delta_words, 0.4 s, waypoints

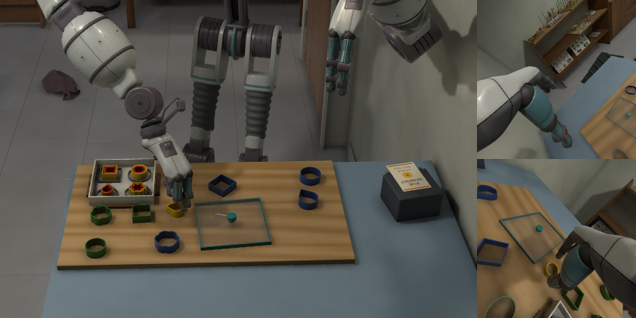R -141 1231 1553, 0 100 0, 51 0 -86, 30, tips 21 23 154, 22 93 155, 9 54 92. L 219 799 1439, 0 100 0, 27 0 96, 119, tips 21 13 152, 30 -130 154, 6 -130 154. Base. Camera 2077, 1 58 81, 100 -1 0

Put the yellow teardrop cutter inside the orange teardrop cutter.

R left 1 down 21 ccw 1 close 1i500500500m500500500 L up 1 B500500500
